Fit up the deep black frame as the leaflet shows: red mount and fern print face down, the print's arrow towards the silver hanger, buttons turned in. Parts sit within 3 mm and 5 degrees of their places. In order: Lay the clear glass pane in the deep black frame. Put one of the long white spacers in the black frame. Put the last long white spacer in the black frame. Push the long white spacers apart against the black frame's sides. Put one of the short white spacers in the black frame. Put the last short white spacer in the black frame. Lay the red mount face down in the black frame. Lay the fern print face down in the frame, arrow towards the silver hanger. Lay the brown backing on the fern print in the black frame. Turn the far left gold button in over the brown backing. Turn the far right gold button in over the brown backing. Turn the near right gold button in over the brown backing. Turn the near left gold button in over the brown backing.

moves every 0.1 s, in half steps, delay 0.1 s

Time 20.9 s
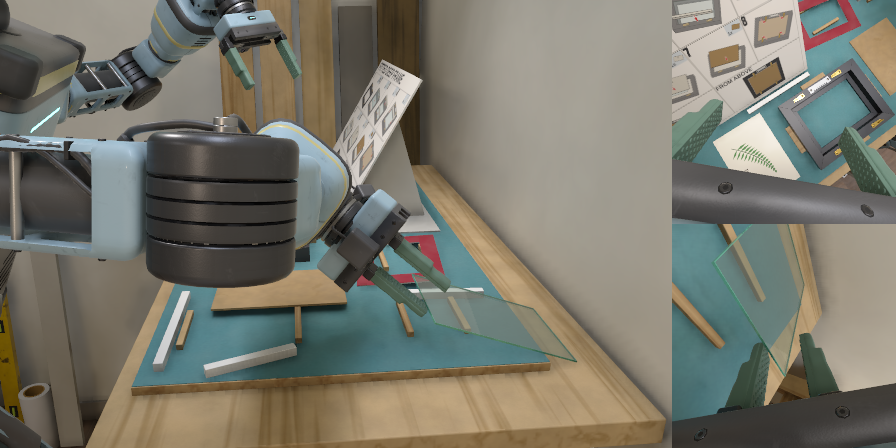C520 R528578399576558472559420495030e481529340 L471530523547582467435506424110e391534565

R530454503497484508500
R532460503503484516500
R537460505507484523492
R538464503508486527500
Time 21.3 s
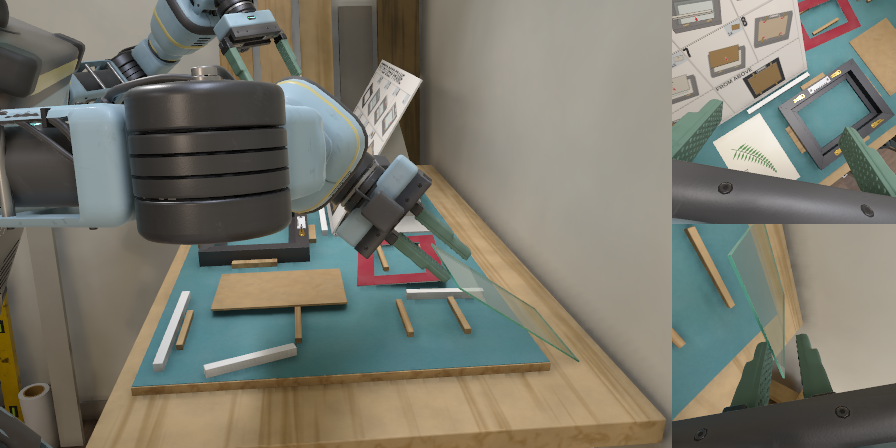C520 R534568400575563478565424502024e480522337 L471530523547582467435506424110e390533565

R541466504510486529500
R542470505510488529500
R544470504511488528500
R547474504514490528500
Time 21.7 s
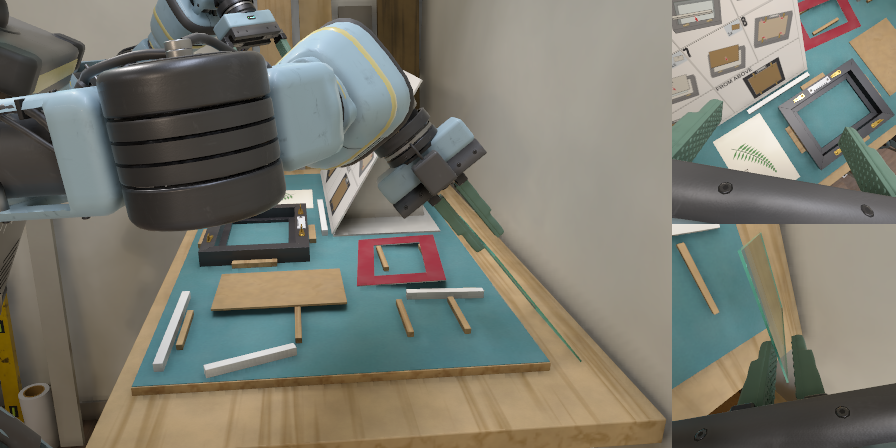C520 R543561400561578489579439505016e479518336 L471530523547582467435506424110e390533565

R549476504514492528500
R551480506510494526500
R549484504506496524500
R535496501502498523500
